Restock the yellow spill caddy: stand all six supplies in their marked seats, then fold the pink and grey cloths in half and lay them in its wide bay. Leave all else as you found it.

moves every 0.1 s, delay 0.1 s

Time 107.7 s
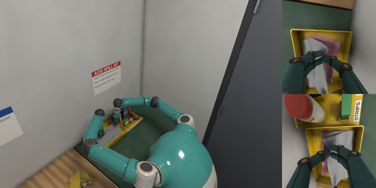C532 R453745524483598513576522439000t500494644i512509646m488510646e535696532 L426743490483598514424478561000t500491640i512477645m488477645e437686407

R513464491494500492500 L512463490494499493500
R510465492494500492500 L510466492494499492500
R509469493495500493500e496476495 L509469494495500493500
R506476495496500494500e497477495 L506476496496500495500
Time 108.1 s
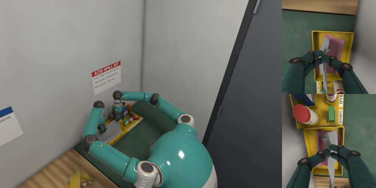C532 R459729520494600505578508438000t500494644i512509646m488510646e533688531 L431728486494600505422492562000t500490640i512477645m488477645e439679408

R504485498498500496500e498485496 L504485497497500496500
R502494498e499493498 L502493499
hold
R500500500499500500500
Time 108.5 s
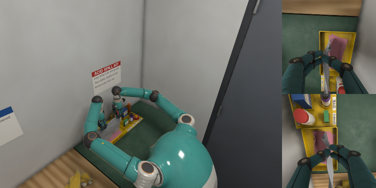C532 R461722518499600501578501438000t500494644i512509646m488510646e532681529 L434720484500600501422500562000t500490640i512477645m488477645e441675410

hold
hold
hold
hold
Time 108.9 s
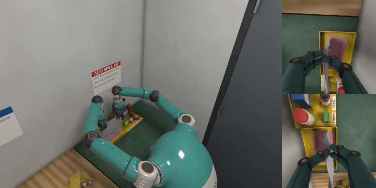C532 R461722518499600500578500438000t500494644i512509646m488510646e532681529 L434720484500600501422500562000t500491640i512477645m488477645e441675410

hold
Rm500492497
hold
hold
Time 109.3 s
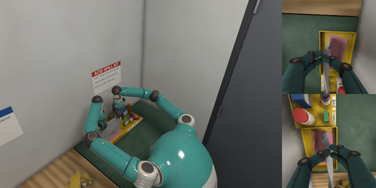C532 R461722518499600500578501438000t500495643i512509646m488510646e532681529 L434720484500600501422500562000t500491640i512477645m488477645e441675410

hold
hold
hold
hold
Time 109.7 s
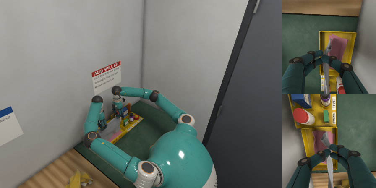C532 R461722518499600500578501438000t500495643i512509646m488510646e532681529 L434720484500600501422500562000t500490640i512477645m488477645e441675410

hold
hold
hold
hold
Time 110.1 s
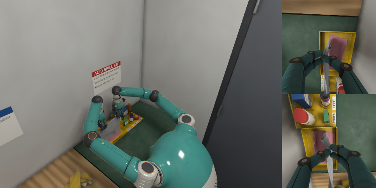C532 R461722518499600500578501438000t500495643i512509646m488510646e532681529 L434720484500600501422500562000t500491640i512477645m488477645e441675410

hold
hold
hold
hold
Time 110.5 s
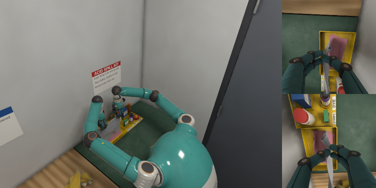C532 R461722518499600500578501438000t500495643i512509646m488510646e532681529 L434720484500600501422500562000t500491640i512477645m488477645e441675410

hold
hold
hold
hold
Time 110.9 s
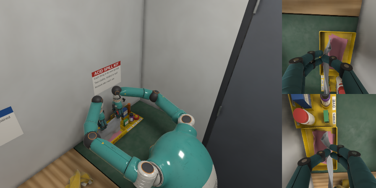C532 R461722518499600500578501438000t500495643i512509646m488510646e532681529 L434720484500600501422500562000t500490640i512477645m488477645e441675410

hold
hold
hold
hold
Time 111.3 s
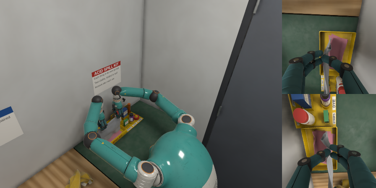C532 R461722518499600500578501438000t500495643i512509646m488510646e532681529 L434720484500600501422500562000t500491640i512477645m488477645e441675410

hold
hold
hold
hold
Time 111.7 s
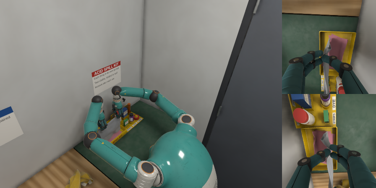C532 R461722518499600500578501438000t500495643i512509646m488510646e532681529 L434720484500600501422500562000t500491640i512477645m488477645e441675410

hold
hold
hold
hold
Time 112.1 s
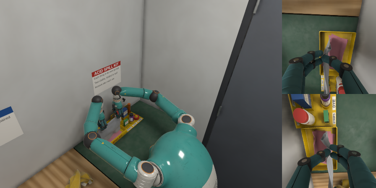C532 R461722518499600500578501438000t500495643i512509646m488510646e532681529 L434720484500600501422500562000t500490640i512477645m488477645e441675410

R505501497 L504503496
R510502493e508497506 L510507492
R516504488e512493508 L516511487499500500500
R520504484500500499500e515494509 L520514484
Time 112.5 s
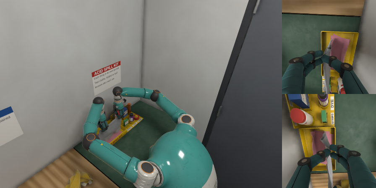C532 R463723516499600500578501438000t500495643i512509646m488510646e534680530 L436722482500600501422500562000t500490640i512477645m488477645e439676408

R522506483e513500509 L522515483
R522509483 L522516482
R523509483 L522513483
R523510484 L522513483
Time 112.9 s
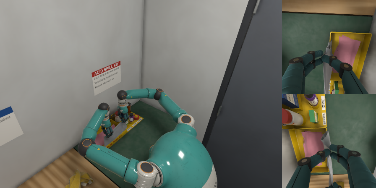C532 R473725508500600500578500438000t500495643i512509646m488510646e540680534 L446729474499600500422499562000t500491640i512477645m488477645e436679401

R522512484 L522515483
R521512484 L521514483
R520511485 L520513484
R518512487 L518513485
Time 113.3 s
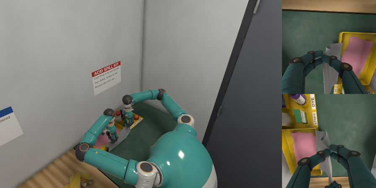C532 R482730501500600500578500438000t500495643i512509646m488510646e545682537 L455735467499600500422499562000t500491640i512477645m488477645e433681396

R517514488 L517514487
R514514490 L513515489
R506514496 L505514495
R497513502 L497514502
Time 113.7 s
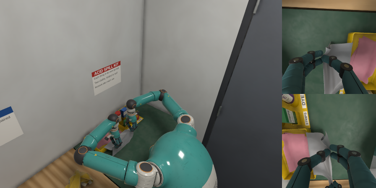C532 R488736496500600500578500438000t500495643i512509646m488510646e548684539 L461741462499600500422499562000t500490640i512477645m488477645e432684393

R490513507 L490513507
R486513511 L487513510
R485513512 L486513511
R484513512 L486514511
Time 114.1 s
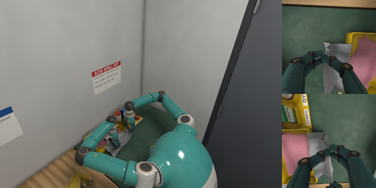C532 R484742499500600500578499438000t500495643i512509646m488510646e547688539 L457747465500600500421500562000t500491640i512477645m488477645e432687394

R483514512 L485514511
R484514512 L486514510
R484514512 L488513509
R484514512 L489512508
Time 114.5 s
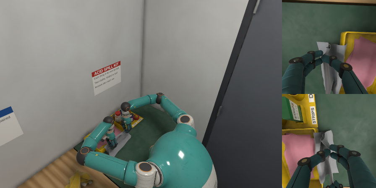C532 R477748505501600500578499438000t500495643i512509646m488510646e544691538 L451753470500600500421500562000t500491640i512477645m488477645e433691397

R486512510 L491510507
R489509508 L493508505
R494505505
hold
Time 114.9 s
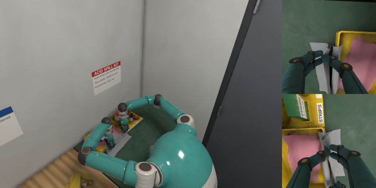C532 R472753509501600500578500438000t500495643i512509646m488510646e541694536 L448757473500600500421500562000t500490640i512477645m488477645e434693399

L500500500
hold
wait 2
R500498500 L500499500
R500497500t500502498i500498498m500498498 L500497500t500508503i500500501m500499500
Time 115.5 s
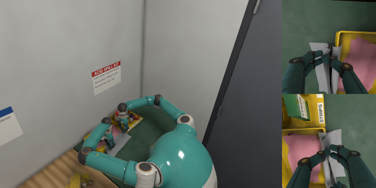C532 R472753509500600500578500438000t500495643i512509646m488510646e540694536 L448757473500600500421500562000t500490640i512477645m488477645e434694399

R500496500t500487501i500510500m500510500 L500496500t500522506i500496501m500496501
R500495500t500476502i500520501m500519501 L501495500t500533506i500493502m500493502
R502493498499500499500t500476502i500520501m500519501 L503491498499500499500t500527503i500493501m500493502
R505491497498500498500t500485501i500513501 L506488496497500496500t500518500
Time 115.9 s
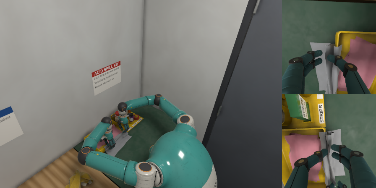C532 R472751509500600500578500438017t500483644i512517646m488518646e540693536 L448755473500600500421500562019t500510645i512474646m488474646e434693399

R509489495496500495500m500506500 L513487492494500492500t500512499
R513489493494500492500 L520489487491500489500e502495504
R518499492492500489500 L526497484489500486500
R522510492490500487500 L529506482487500484500
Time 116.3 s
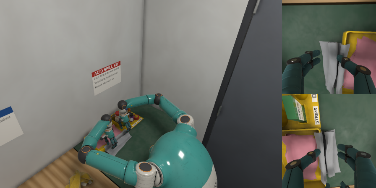C532 R476747507507600494578491438044t500469645i512530647m488530646e541692536 L453750469510599492422513561043t500530646i512470647m488470647e434691400

R523519492489500486500 L525517485489500486500
R519520494491500488500 L515521491494500492500
R513522496494499492500 L508522495497501496500
R507523498496500496500 L503518498
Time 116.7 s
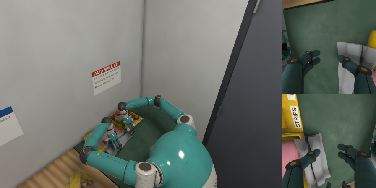C532 R485753503525595480574468441044t500469645i512530647m488530646e541697536 L464756462528593477427536558045t500531646i512470647m488470647e435697401

R503520499498500498500 L500510500
R501514499 L500503501
R500507500
hold
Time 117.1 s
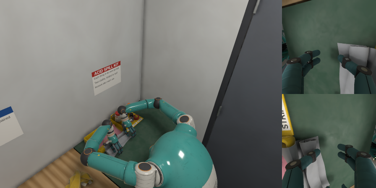C532 R487762502529593477573463443044t500469645i512530647m488530646e541702535 L465760462529593476428537558045t500531646i512470647m488470647e435699402

R500500500
hold
R499500499
R496501491502500503500 L500501500502499502500
R492501483504500505500 L500502499504499505500
R491503479505500506500 L500503499505500506500
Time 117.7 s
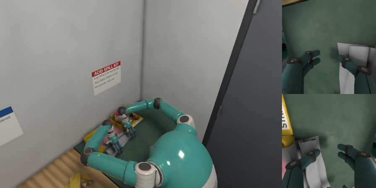C532 R487763501528593478573465442044t500469645i512530647m488530646e541702535 L465761462528593478427536558045t500531646i512470647m488470647e435699401

R491505479505501506500 L500505499505500506500
R494508485504501505500 L500507499503500504500
R496509492502500503500 L500508500502499502500
R499510497 L500508500
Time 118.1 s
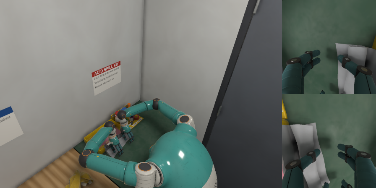C532 R483765493520597485575475439044t500469645i512530647m488530646e538703533 L464763462520597484424526560045t500531646i512470647m488470647e434699399

R500508499 L501507500
R501505500 L501505499
R500503500 L501503500
R500502500 L500502500
